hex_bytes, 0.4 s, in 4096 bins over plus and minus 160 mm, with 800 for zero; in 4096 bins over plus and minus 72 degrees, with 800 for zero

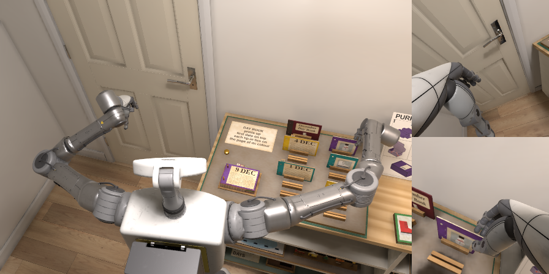R 603 1393 1064, -26 96 8, 30 0 95, 16, tips 16 34 135, 25 67 135, 7 67 135, -11 68 131. L -411 1233 1128, 0 100 0, -15 0 -99, 104, tips 9 10 133, 25 -112 135, 7 -113 135, -11 -113 131. Base. Camera 1523, -5 78 63, 100 6 0

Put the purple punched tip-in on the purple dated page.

7E47FA860800800800D6C8008008008008008008008008008008008007FF8047FE800800800000800800800800800800800800800800800800800800800
